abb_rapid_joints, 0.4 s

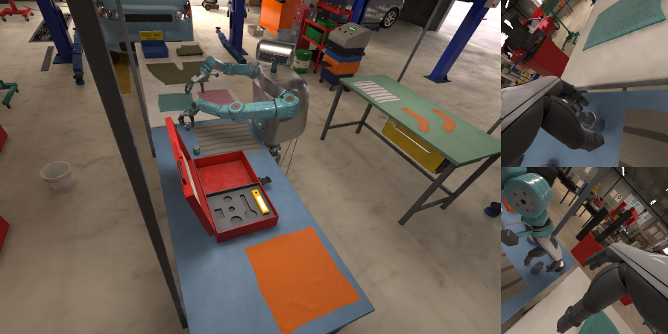R joints 48 65 -22 127 60 -76 31, 500 -290 218, 17 5 -98, 95 26 18, 96, tips 15 -12 123, 21 106 124, 4 106 125. L joints 83 -19 -86 34 66 -46 12, 590 -177 44, 0 0 -100, -71 71 0, 56, tips 15 -11 124, 21 -83 126, 4 -81 125. Torso joints 261. Base. Camera 795 1274 1030, -33 -65 -68, -93 37 9
T_ROB_R: MoveAbsJ [48.3,65.0,-22.0,127.1,60.5,-76.3,30.8], vmax, fine, tool0;
T_ROB_R: g_MoveTo 96.0;
T_ROB_R: Set_thumb [15.1,-12.1,123.1];
T_ROB_R: Set_index [21.2,105.7,124.2];
T_ROB_R: Set_middle [4.0,106.4,125.3];
T_ROB_L: MoveAbsJ [83.1,-19.3,-85.8,34.3,66.0,-46.4,12.3], vmax, fine, tool0;
T_ROB_L: g_MoveTo 56.0;
T_ROB_L: Set_thumb [15.5,-10.8,124.4];
T_ROB_L: Set_index [20.9,-82.7,125.6];
T_ROB_L: Set_middle [4.2,-80.9,125.2];
Set_torso [260.6];
Set_base [0.0,0.0,0.0];

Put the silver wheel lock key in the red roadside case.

T_ROB_R: Set_thumb [15.0,-12.0,123.1];
T_ROB_R: Set_index [21.2,105.6,124.3];
T_ROB_R: Set_middle [4.0,106.3,125.3];
T_ROB_L: MoveAbsJ [81.8,-20.2,-85.7,32.0,65.8,-45.0,11.0], vmax, fine, tool0;
T_ROB_L: g_MoveTo 42.4;
T_ROB_L: Set_thumb [15.5,-17.4,124.4];
T_ROB_L: Set_index [20.9,-74.3,125.6];
T_ROB_L: Set_middle [4.2,-72.8,125.2];
